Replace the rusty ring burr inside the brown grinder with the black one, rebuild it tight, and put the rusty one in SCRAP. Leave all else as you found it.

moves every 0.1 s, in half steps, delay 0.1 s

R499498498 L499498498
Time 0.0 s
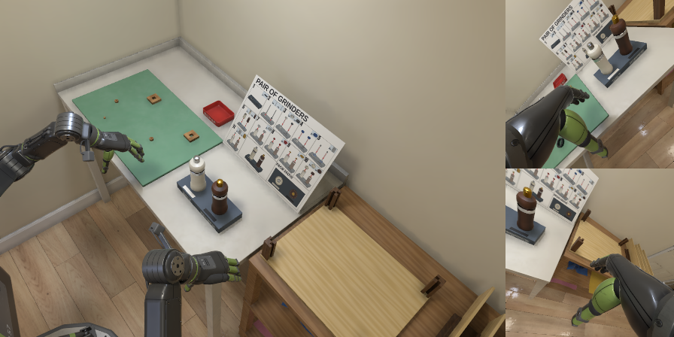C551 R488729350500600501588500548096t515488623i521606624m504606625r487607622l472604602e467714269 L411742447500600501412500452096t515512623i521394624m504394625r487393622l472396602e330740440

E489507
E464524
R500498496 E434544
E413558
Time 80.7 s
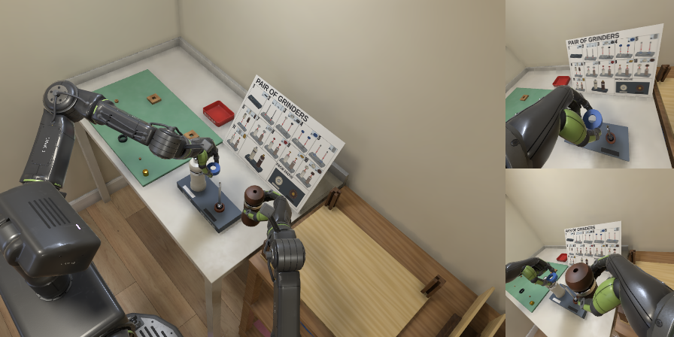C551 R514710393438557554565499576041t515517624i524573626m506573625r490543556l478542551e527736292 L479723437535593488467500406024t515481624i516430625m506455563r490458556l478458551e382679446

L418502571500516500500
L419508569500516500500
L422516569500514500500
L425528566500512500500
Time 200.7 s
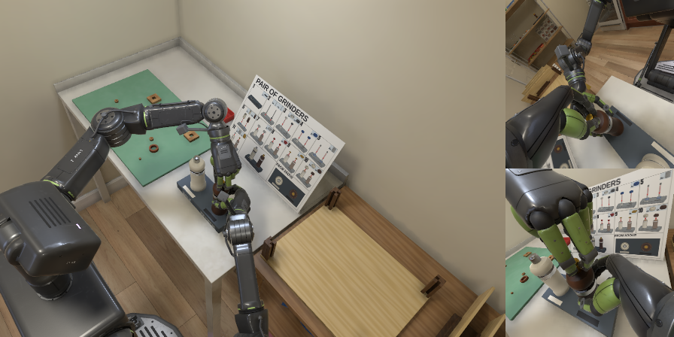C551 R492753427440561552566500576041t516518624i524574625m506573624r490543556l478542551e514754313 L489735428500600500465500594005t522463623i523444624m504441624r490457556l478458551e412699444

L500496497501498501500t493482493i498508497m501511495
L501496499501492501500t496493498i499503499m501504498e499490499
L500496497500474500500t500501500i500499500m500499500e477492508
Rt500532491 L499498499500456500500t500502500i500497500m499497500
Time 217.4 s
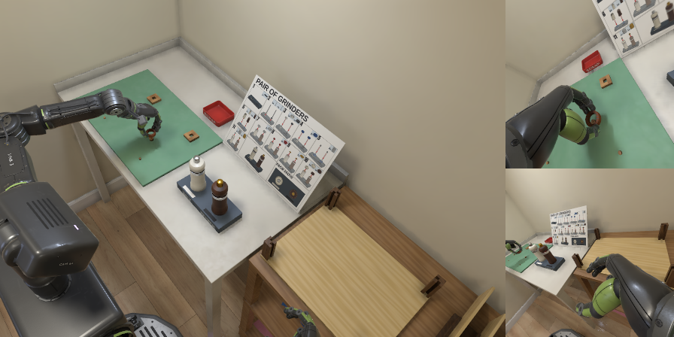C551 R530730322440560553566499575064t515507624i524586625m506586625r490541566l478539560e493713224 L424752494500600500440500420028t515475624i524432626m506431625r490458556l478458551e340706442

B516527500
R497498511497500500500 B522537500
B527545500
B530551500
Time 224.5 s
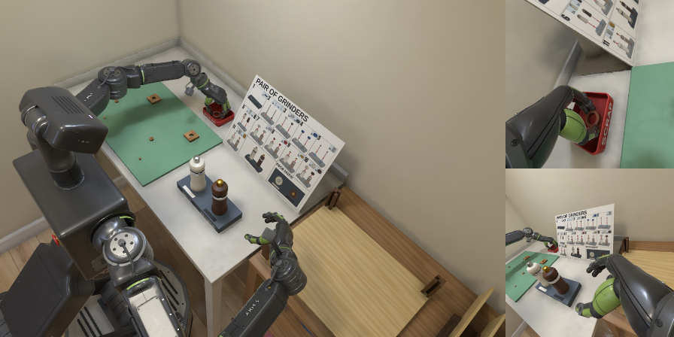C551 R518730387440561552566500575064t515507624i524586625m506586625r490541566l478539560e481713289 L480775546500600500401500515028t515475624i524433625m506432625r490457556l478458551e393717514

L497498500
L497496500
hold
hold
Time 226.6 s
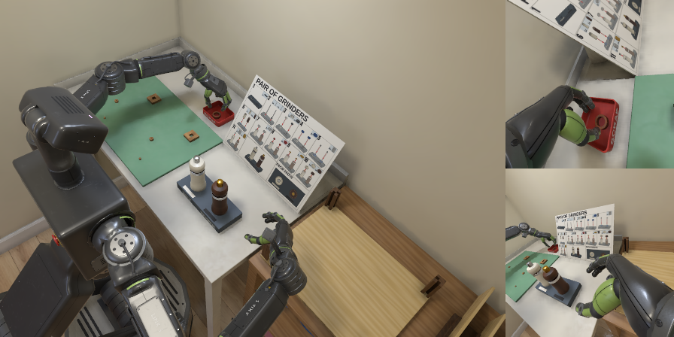C551 R518730387440561552566500575064t515507624i524586625m506586625r490541566l478539560e481713289 L480761546500600500401500515038t515479624i524427625m506426625r490460565l478461559e392710514

L479420481e469456508
L464426468e445456512
L450444460e432464513
L446462455e426478510
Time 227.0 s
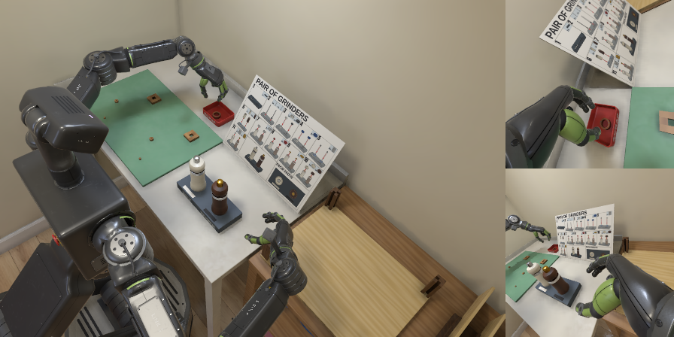C551 R518730387440561552566500575064t515507624i524586625m506586625r490541566l478539560e481713288 L473746540500600501401500515038t515479624i524427625m506426625r490460566l478461559e381701516

L455476462e445486506
L471484475497500500500e466490502
L486490488
hold
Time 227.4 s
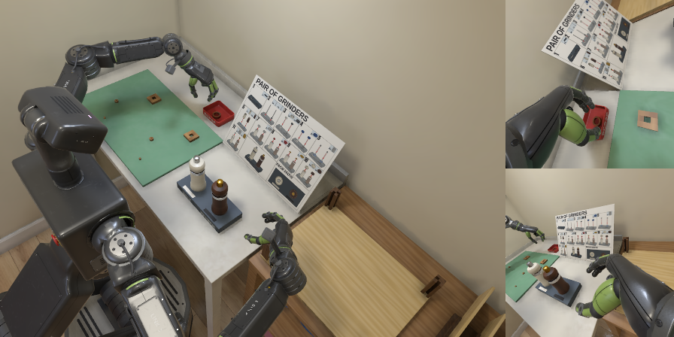C551 R518730387440561552566500575064t515507624i524586625m506586625r490541566l478539560e481713289 L466743534500600500401500515038t515479624i524427625m506426625r490460566l478461559e372699517

hold
hold
hold
hold
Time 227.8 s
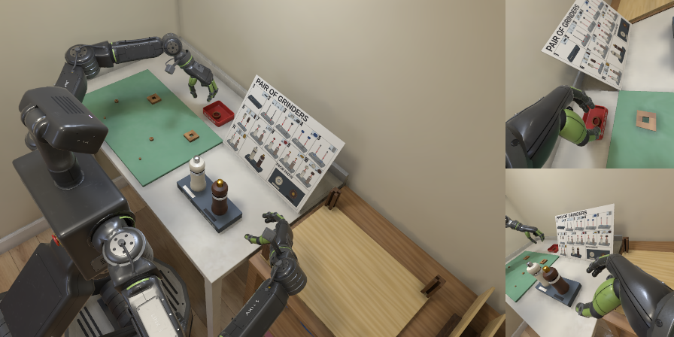C551 R518730387440561552566500575064t515507624i524586625m506586625r490541566l478539560e481713289 L467743534500600500401500515038t515479624i524427625m506426625r490460566l478461559e372699517

hold
hold
hold
hold
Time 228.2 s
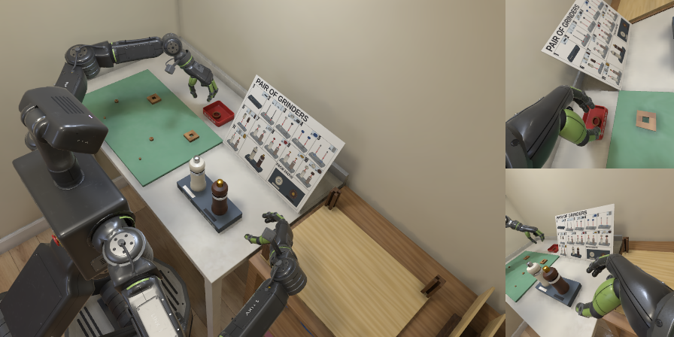C551 R518730387440561552566500575064t515507624i524586625m506586625r490541566l478539560e481713289 L467743534500600500401500515038t515479624i524427625m506426625r490460566l478461559e372699517

hold
hold
hold
hold
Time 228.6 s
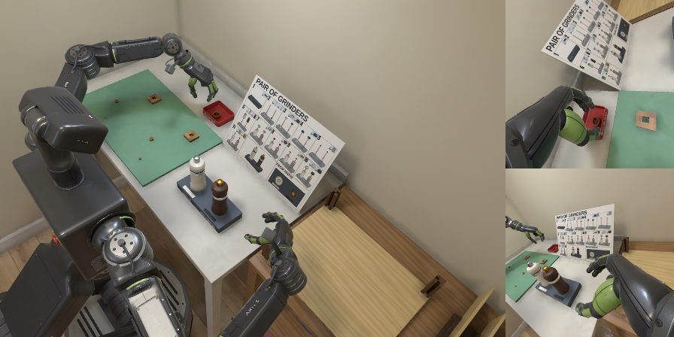C551 R518730387440561552566500575064t515507624i524586625m506586625r490541566l478539560e481713289 L467743534500600500401500515038t515479624i524427625m506426625r490460566l478461559e372699517

done
